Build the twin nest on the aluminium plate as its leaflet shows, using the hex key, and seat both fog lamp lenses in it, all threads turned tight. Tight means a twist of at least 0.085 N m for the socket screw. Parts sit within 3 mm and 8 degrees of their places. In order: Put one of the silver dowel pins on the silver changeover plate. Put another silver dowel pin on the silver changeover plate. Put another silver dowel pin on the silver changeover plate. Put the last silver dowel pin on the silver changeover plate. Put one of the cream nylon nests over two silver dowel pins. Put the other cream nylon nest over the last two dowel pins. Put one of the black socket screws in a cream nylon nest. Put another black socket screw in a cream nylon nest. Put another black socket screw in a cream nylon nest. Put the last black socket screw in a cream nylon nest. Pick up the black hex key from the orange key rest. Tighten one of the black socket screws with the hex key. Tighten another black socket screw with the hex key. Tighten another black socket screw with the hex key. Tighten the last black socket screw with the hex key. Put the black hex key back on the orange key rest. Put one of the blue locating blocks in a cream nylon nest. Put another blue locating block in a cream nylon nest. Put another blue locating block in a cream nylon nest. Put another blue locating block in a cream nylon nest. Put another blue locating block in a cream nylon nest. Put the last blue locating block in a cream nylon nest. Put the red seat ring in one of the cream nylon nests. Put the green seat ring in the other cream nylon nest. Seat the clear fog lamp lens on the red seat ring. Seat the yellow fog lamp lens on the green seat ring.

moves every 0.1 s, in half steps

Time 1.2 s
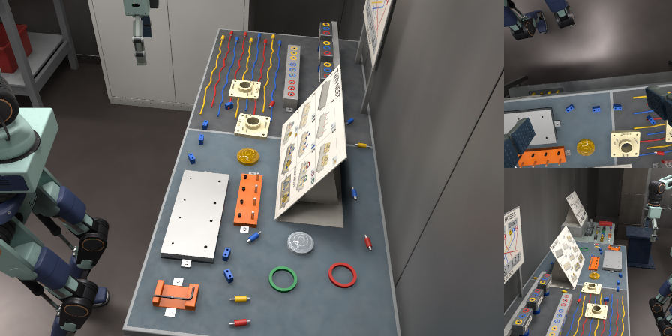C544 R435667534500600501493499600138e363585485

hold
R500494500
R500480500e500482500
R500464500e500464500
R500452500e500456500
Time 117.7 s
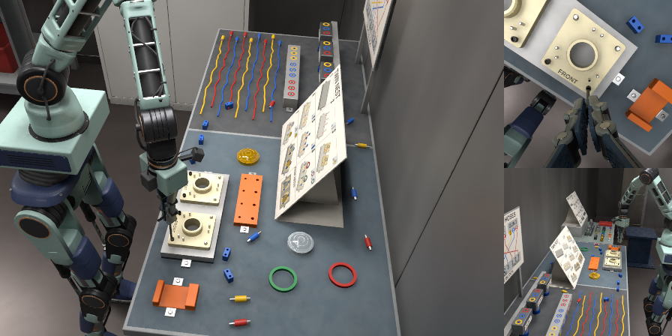C544 R463716427500600500578500437004e438586486

R500500500500380500500e473482469
R500500500500380500500
R499500502502382501500
R500500500502382501500
R500500500503382499500
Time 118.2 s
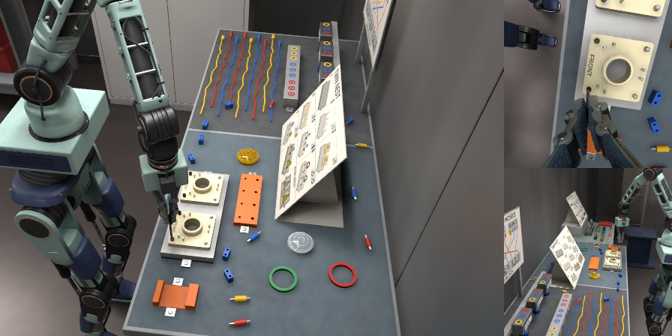C544 R463716427500600500590500543004e431582477

R500500500501380498500
R500500500500380500500
R500500500500382500500
R500502500502380501500
R500502500502382501500e487496479
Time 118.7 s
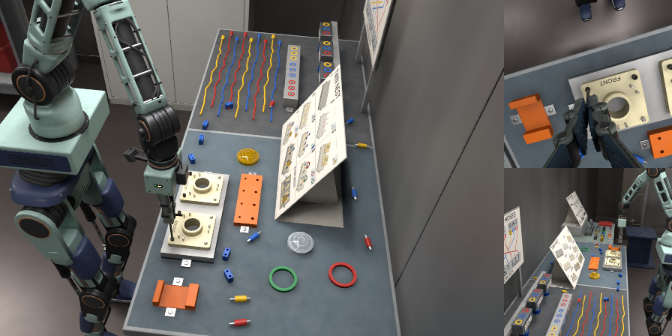C544 R463716427500600500501500600004e425580469

R500500500501382498500
R499500502501382498500
R500500500500396500500
R500500500500418500500
R502500501500452500500
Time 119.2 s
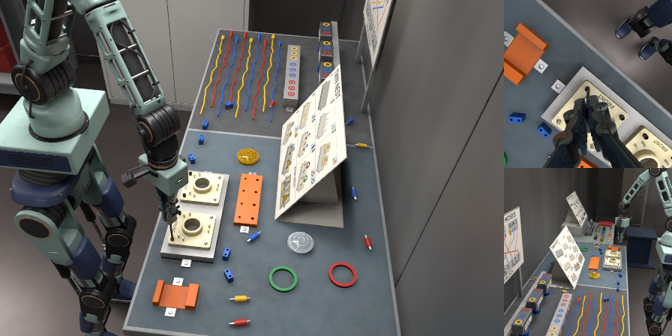C544 R463716427500600500421500561004e421579464

hold
hold
R500500500500500500500
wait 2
R499500497
R498502495
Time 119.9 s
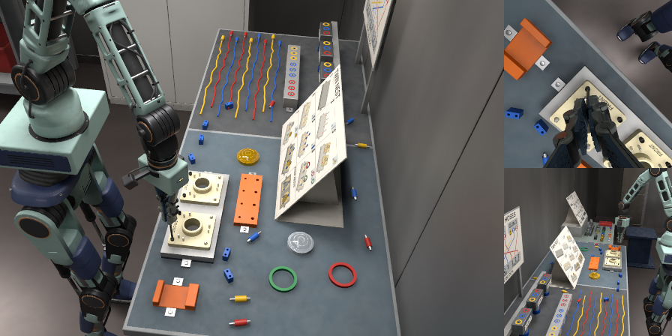C544 R463716427500600500419500559004e421579463

R497504496
R500506500
R500508500
R500510500
R500508500
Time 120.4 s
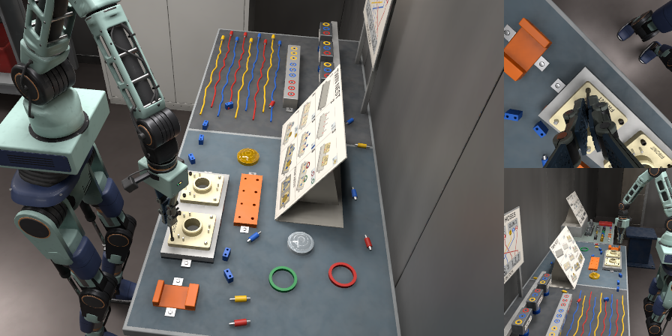C544 R463718427501600500419500559004e422579462

hold
hold
R498502499499536502500
R498502499499576502500
R497502501499602502500
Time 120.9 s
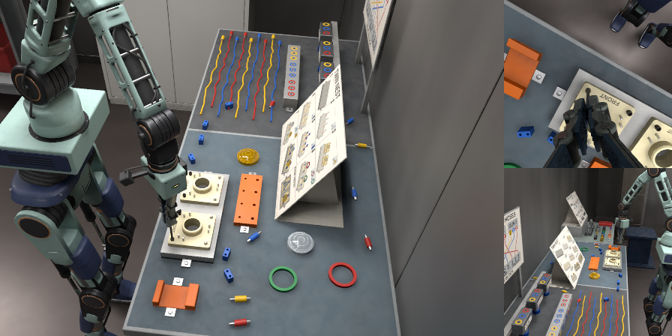C544 R463718427500600500446500584004e423580464

R497502501499614502500e523506529
R497502501499618502500
R499502502499620502500
R499502502499622502500
R499502502499620502500
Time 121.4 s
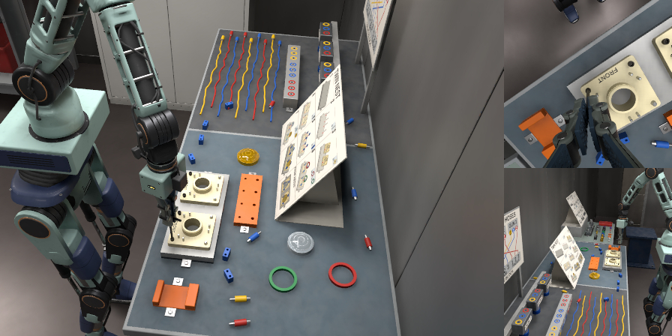C544 R463718427501600500551499586004e428581471

R501502503499620502500
R501502503499620502500e530514537
R501502503499620502500
R501502503499618502500
R502502501500618500500
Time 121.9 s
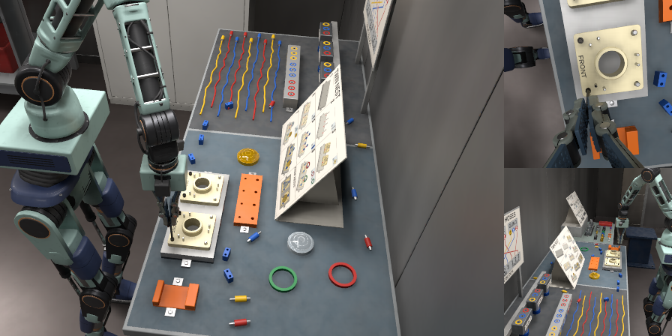C544 R463718427500600500600500492004e435584480

R502502501500620500500
R502502501499620502500e537526541
R504502500497618501500
R503502499497606501500
R503502499498590499500
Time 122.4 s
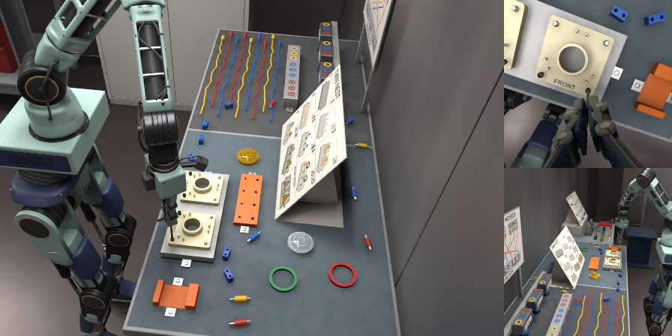C544 R464718427500600500542500409004e443590489

R503502499500556500500
hold
hold
hold
R502500501498490499500
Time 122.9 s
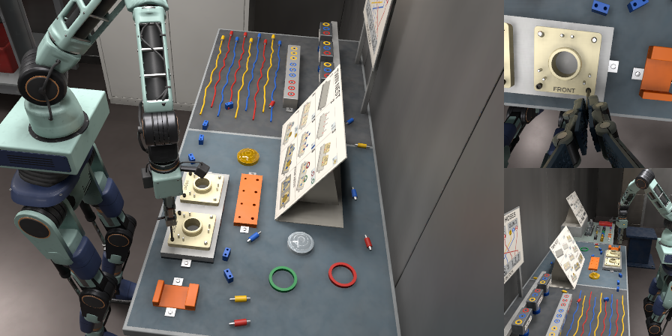C544 R464718427499600500528501404004e445592491

R502496501498480499500
R502488501500484500500
R502480501501492498500
R500476504
R499474511500496500500
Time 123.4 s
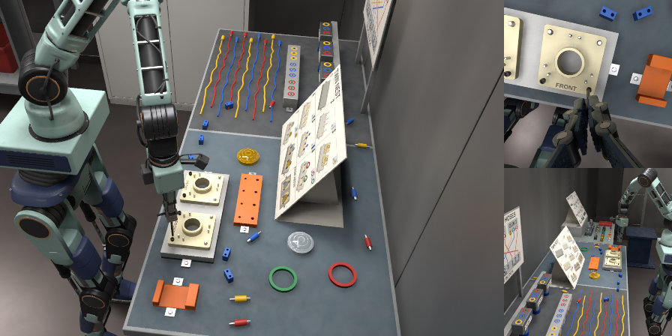C544 R464714428500600500537500407004e441589492

R501474519499476502500
R503478527500450500500e468478512
R503482536502424501500e459472505
R504484543502406501500
R504488546502396501500
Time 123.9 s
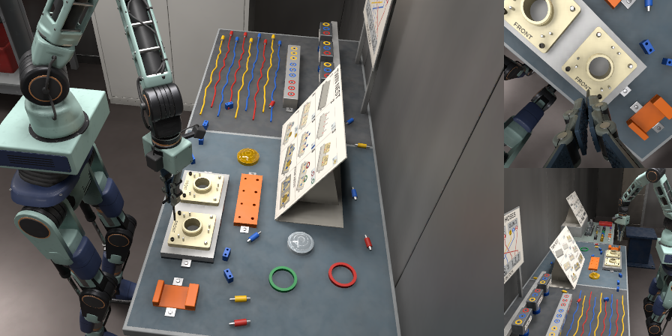C544 R465709437500600500585500448004e431582493

R504490546502392501500
R505492544502390501500
R505494544502388501500
R505496541502388501500
R505496541502388501500
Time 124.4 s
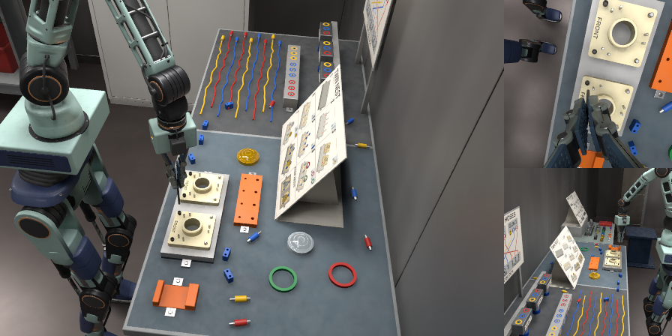C544 R466707449500600500588500547004e419576489

R505498541503388499500
R505498541503388499500
R503498540502390501500e483494498
R503500540500390500500e487494499
R505502541502390501500e489494496
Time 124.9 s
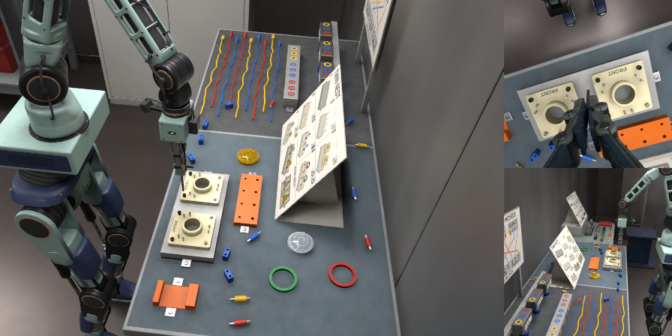C544 R467706460500600500502500600004e413573487

R506502540502386501500e490496497
R506502540503388499500
R505502541503388499500
R502504542500388500500
R504506543500388500500
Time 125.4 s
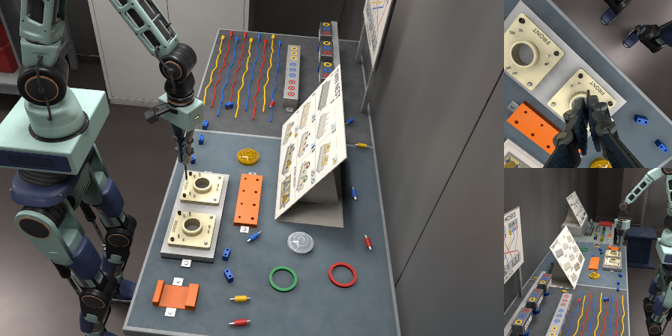C544 R468707472500600500414500551004e411573486

R505508544502390501500
R505508541502394501500
R506512540503400499500
R503514536503412499500
R502516529500428500500
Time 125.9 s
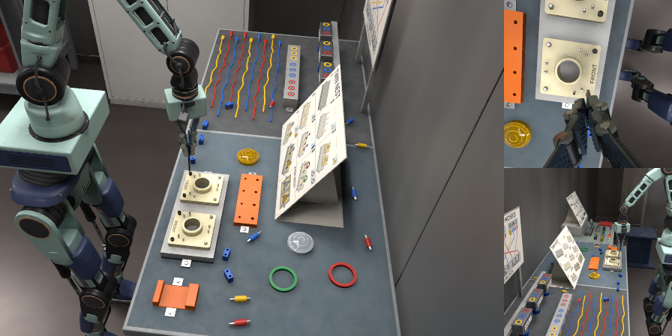C544 R469710482500600500407500462004e413573486

R503518524500442500500
R502520517503468499500
R500520509503488499500
hold
R499504502
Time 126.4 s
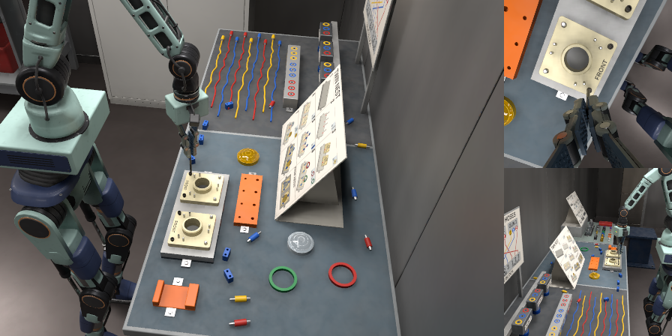C544 R469715485500600501418501443004e417575486

hold
hold
R497500501
R496502503
R497506501
R500508500497498501500
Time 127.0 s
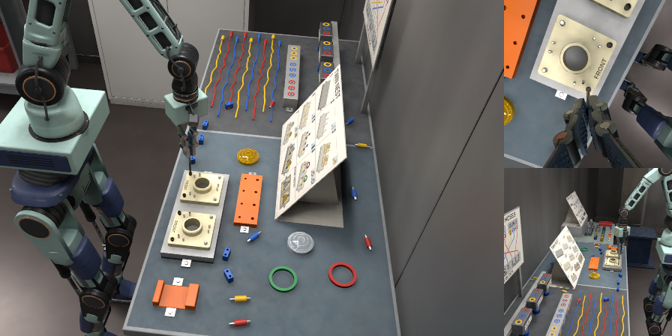C544 R469715486500600501417501444004e417575486

R500510500e510504510
R500510500500504500500e510504510
R498508499500528500500
R498504499500554500500
R498504499498582499500
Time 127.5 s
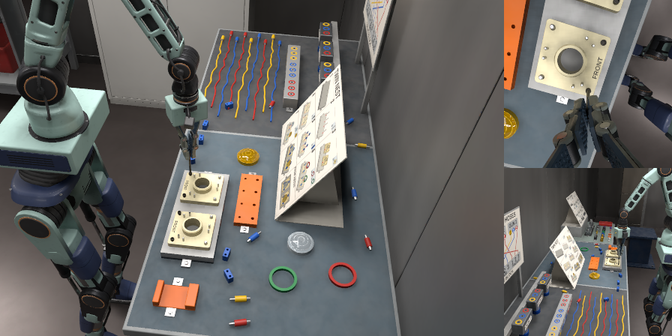C544 R469717486500600500408500461004e419575489

R498504499498604499500
R498504499500614500500
R498504499500614500500
R500504500499618502500
R499504502497616501500e503506531
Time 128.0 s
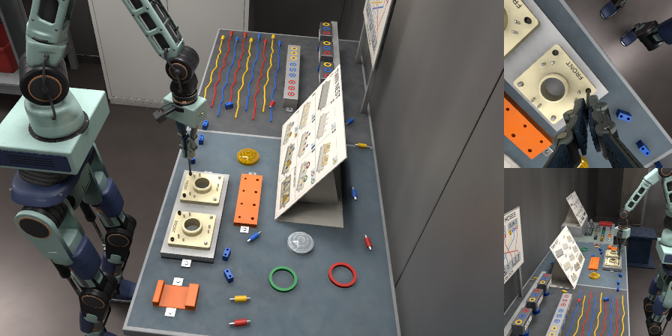C544 R468717485500600500419500559004e418576493

R499504502498616499500
R499504502498618499500
R500504500500616500500
R500504500500618500500e503508536
R499504502498616499500
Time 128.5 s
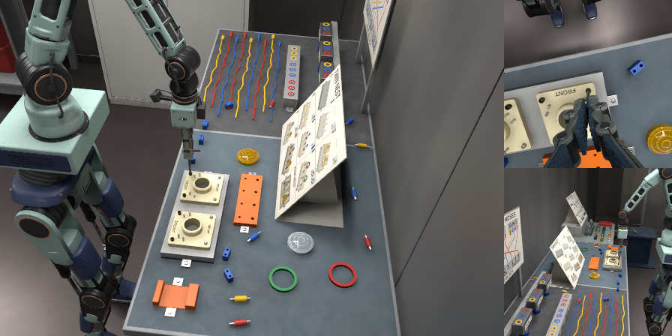C544 R468717486500600501514499599004e418577501

R501504503498614499500
R502504501498614499500
R502504501500618500500e504516546
R502504501500616500500
R504504502498616499500
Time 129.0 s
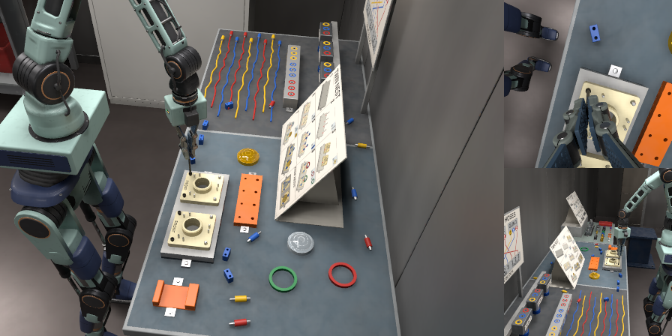C544 R468717486500600501594500534004e418580512

R504504502498616499500
R504502502498616499500
R503502499498618499500e506532560
R503502499498614499500
R503502499498594499500
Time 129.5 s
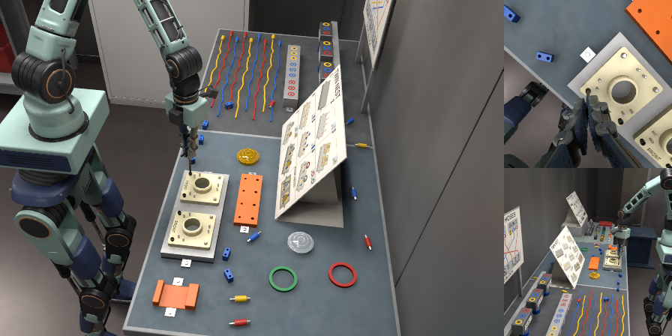C544 R469718486500600501575501434004e419587526

R502502501498570499500
R502502501498538499500
hold
R503502499500502500500
hold
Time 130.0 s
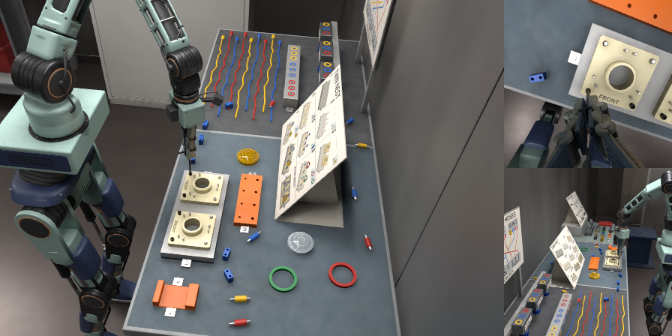C544 R469718486499600500549500413004e420591531

hold
R502492501499496497500
R500482500499486497500
R500484500501452498500
R497494501502416501500
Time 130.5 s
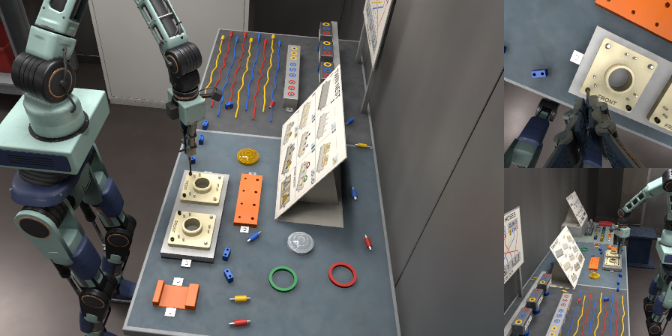C544 R469715486501600500562500422004e417587528

R500500500501394503500e497474452
R499500502499384502500
R497500501500382500500
R496500498502382501500
R498500499502380501500e501480453
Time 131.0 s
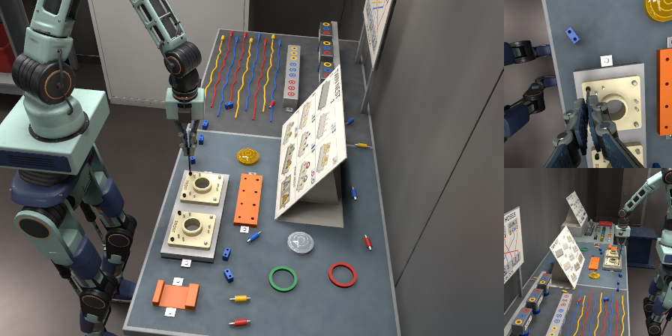C544 R468715486500600500599500516004e416580513

R500500500500380500500
R498500499500380500500
R499500497501380503500
R499500497501380503500
R498500499502380501500
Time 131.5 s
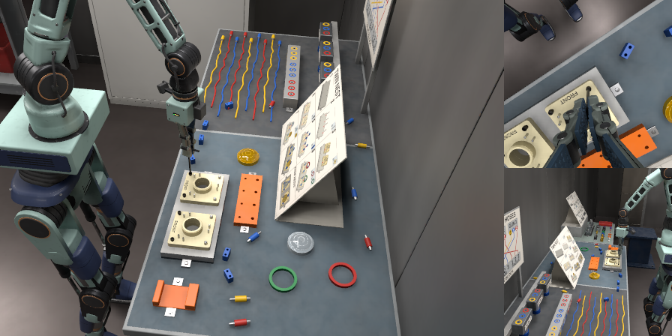C544 R468715486500600500528500596004e416577502

R498500499500382500500e498494474
R501500498500382500500
R503500499502382501500
R501500498502382501500
R501500498502380501500
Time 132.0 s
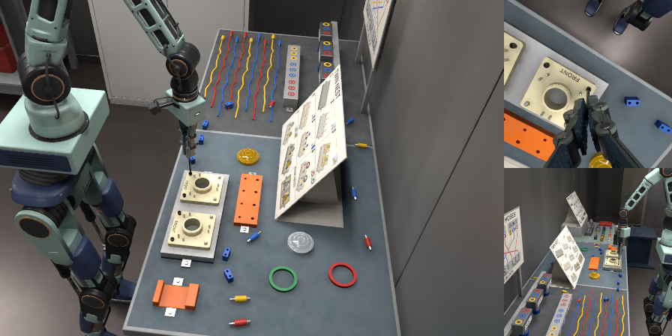C544 R468715485500600500426500567004e417575494

R500500500500380500500e500500484
R503500499500380500500
R502500501500382500500
R502500501502382501500
R502500501502382501500
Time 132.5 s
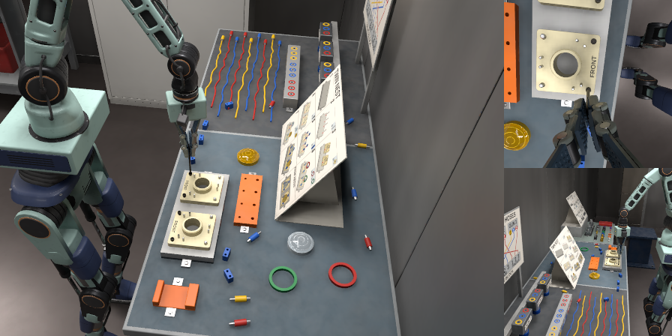C544 R469715486500600500407500462004e417575489

R502500501502390501500
R500500500500406500500
R499500502500442500500
R499500502500478500500
hold
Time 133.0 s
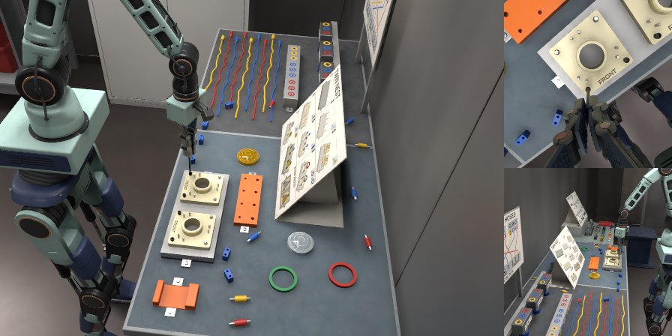C544 R469715486500600500452500412004e417575486

hold
R500502500
R500504500
R499508502
R499510502
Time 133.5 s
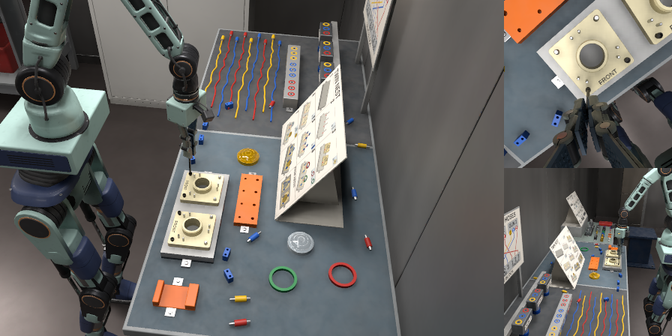C544 R469716486500600500452500412004e418575486

R500510500
R500510500502504501500e510504508
R500508500502526501500
R500506500500554500500
R498506499500584500500
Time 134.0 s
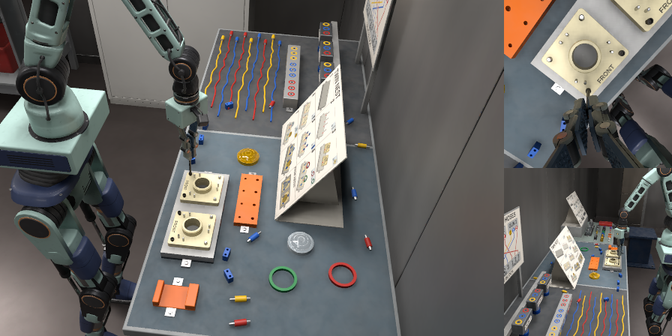C544 R469717486500600500430500429004e419576488

R498506499500606500500
R497506501500616500500
R499508502498616499500
R499508502498618499500
R499508502500616500500e506506531
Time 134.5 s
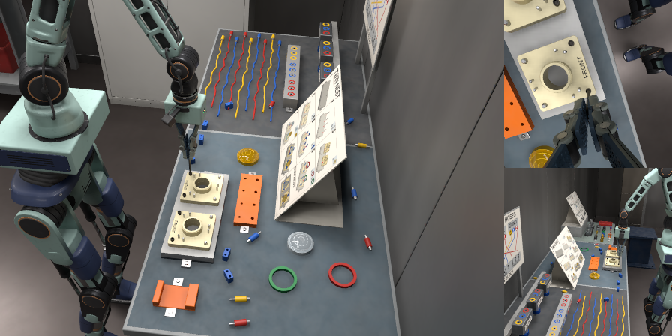C544 R469717486500600500404500527004e419576493

R499508502500618500500e505506532
R499508502500618500500e503506531
R499506502500618500500
R499506502500618500500
R501506503500616500500
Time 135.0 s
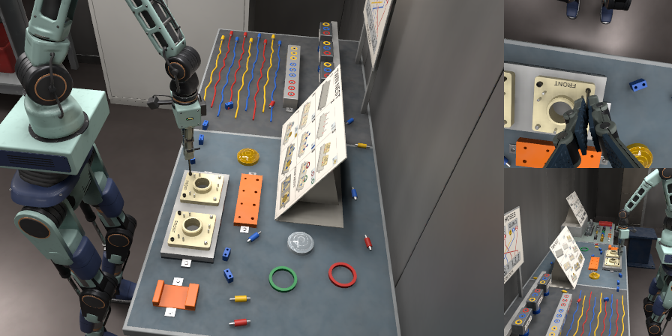C544 R468717486500600500479500598004e418577501

R501506503498618499500
R501506503498618499500e505514544
R501506503500618500500
R502506501500616500500
R502506501498618499500e504520550
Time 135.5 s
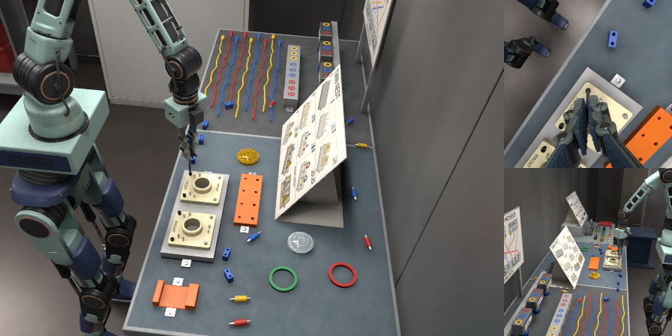C544 R468718486499600501577500564004e419580511

R501506503498618499500
R504506502498618499500
R504506502498618499500e507530558
R504506502498618499500
R502506501498618499500
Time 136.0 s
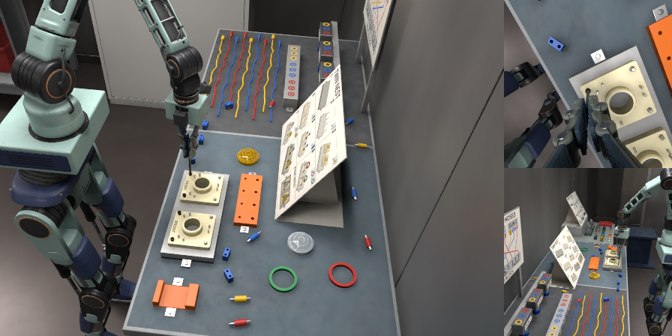C544 R469718486499600500592501462004e419587525

R502506501499614497500e505540557
R502506501499596497500
R504506502498572499500
R504506502500540500500
R504506502500514500500
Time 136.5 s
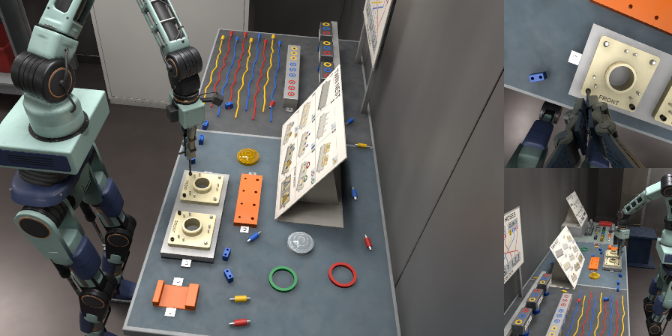C544 R469718486500600500550500413004e420594535

hold
R502506501
R502504501
R502494501501498498500
R502486501501488498500
